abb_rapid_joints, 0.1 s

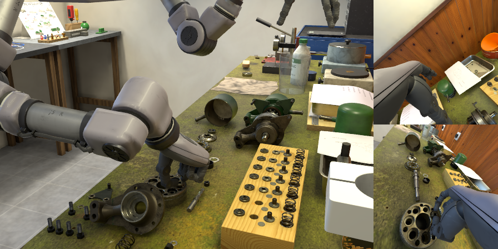R joints -7 38 94 -110 71 124, 368 -288 28, -13 3 -99, 58 81 -5, 3, tips 15 36 108, 22 62 109, 5 45 64, -12 43 56, -28 41 51. L joints 36 -18 115 161 112 172, 549 72 321, 0 0 -100, -100 0 0, 96, tips 15 12 123, 26 -105 124, 5 -106 125, -16 -106 122, -40 -102 103. Torso joints 778. Base. Camera 620 -889 405, -34 87 -35, 93 37 0
T_ROB_R: MoveAbsJ [-7.0,38.0,93.7,-110.0,71.0,123.8], vmax, fine, tool0;
T_ROB_R: g_MoveTo 2.6;
T_ROB_R: Set_thumb [14.6,36.0,108.0];
T_ROB_R: Set_index [22.3,62.3,109.3];
T_ROB_R: Set_middle [5.0,44.9,63.6];
T_ROB_R: Set_ring [-11.8,43.3,56.1];
T_ROB_R: Set_little [-27.8,40.6,51.3];
T_ROB_L: MoveAbsJ [35.8,-17.6,114.5,161.1,112.1,172.3], vmax, fine, tool0;
T_ROB_L: g_MoveTo 96.0;
T_ROB_L: Set_thumb [15.0,12.0,123.1];
T_ROB_L: Set_index [25.9,-105.4,124.4];
T_ROB_L: Set_middle [5.0,-106.2,125.3];
T_ROB_L: Set_ring [-16.1,-106.3,121.7];
T_ROB_L: Set_little [-39.7,-102.0,103.2];
Set_torso [778.1];
Set_base [0.0,0.0,0.0];

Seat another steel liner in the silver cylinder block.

T_ROB_R: MoveAbsJ [-7.7,38.2,93.3,-108.8,69.7,122.6], vmax, fine, tool0;
T_ROB_R: g_MoveTo 0.3;
T_ROB_R: Set_thumb [17.0,48.9,101.1];
T_ROB_R: Set_index [21.3,50.2,102.4];
T_ROB_R: Set_middle [5.0,44.9,64.1];
T_ROB_R: Set_ring [-11.6,42.5,56.7];
T_ROB_R: Set_little [-27.4,39.9,52.0];
T_ROB_L: MoveAbsJ [35.7,-17.7,114.5,161.0,112.1,172.3], vmax, fine, tool0;
Set_base [0.0,-0.1,0.0];
